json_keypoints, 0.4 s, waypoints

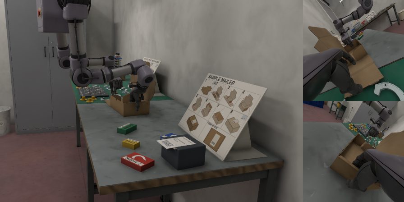R 370 -118 48, 3 1 -100, 0 100 1, 32, tips 15 23 124, 23 70 125, 5 70 125, -11 39 65, -27 37 59. L 381 256 58, -3 -32 -95, -2 95 -32, 41, tips 14 -8 124, 24 -84 127, 5 -44 74, -11 -40 66, -27 -38 59. Base. Camera -215 -1432 420, 45 86 -23, 89 -46 3
{"right": {"points": [366.4, -119.8, 168.0, 370.0, -144.0, 47.7, 370.1, -92.2, 48.4], "thumb": [15.2, 23.3, 124.0], "index": [22.6, 70.2, 125.1], "middle": [5.0, 70.1, 125.4], "ring": [-11.3, 39.5, 65.4], "little": [-27.0, 37.5, 59.0]}, "left": {"points": [384.7, 294.1, 171.6, 380.0, 284.7, 48.2, 381.5, 226.5, 67.9], "thumb": [13.5, -7.8, 124.4], "index": [23.9, -84.4, 126.6], "middle": [5.0, -44.0, 74.2], "ring": [-11.3, -40.2, 66.3], "little": [-27.0, -37.5, 59.3]}, "base": [0.0, 0.0, 0.000]}

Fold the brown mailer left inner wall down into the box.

{"right": {"points": [365.4, -119.5, 157.2, 365.5, -144.2, 37.0, 365.6, -92.4, 37.5], "thumb": [15.3, 23.4, 124.1], "index": [22.7, 70.3, 125.1], "middle": [5.0, 70.2, 125.4], "ring": [-11.3, 39.9, 72.1], "little": [-27.3, 37.2, 58.6]}, "left": {"points": [381.4, 293.7, 163.8, 380.5, 288.0, 40.1, 379.7, 229.4, 58.0], "thumb": [13.5, -7.3, 124.5], "index": [24.2, -85.1, 126.6], "ring": [-11.5, -40.2, 65.9], "little": [-27.3, -37.4, 59.0]}}
